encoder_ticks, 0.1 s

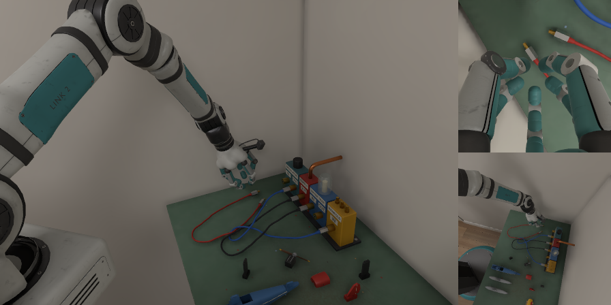R joints 7 57 84 -31 26 -115, 719 -138 75, 24 -26 -94, -66 66 -35, 28, tips 0 -22 147, 21 -7 147, 13 18 147, -13 18 146, -21 -7 147. Torso joints 794. Base. Camera -115 -428 662, 81 33 -48, 32 -94 -9
2127,2695,3006,1691,2347,741,28,0,-22,147,21,-7,147,13,18,147,-13,18,146,-21,-7,147,794,0,0,2048

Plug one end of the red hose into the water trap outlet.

2126,2703,2998,1713,2342,721,29,0,-22,146,21,-7,147,13,18,147,-13,18,146,-22,-7,146,794,0,0,2048
